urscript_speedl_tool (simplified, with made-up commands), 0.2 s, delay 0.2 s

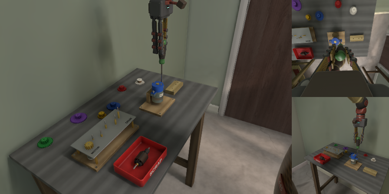R 52 289 798, 0 100 -1, 55 1 84, 32. Camera 550, -2 55 84, 100 3 0

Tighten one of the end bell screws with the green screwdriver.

speedl(in_tool([0.004, 0.006, -0.004, 0.00, 0.00, 1.79]), a=5)
rq_move(254)
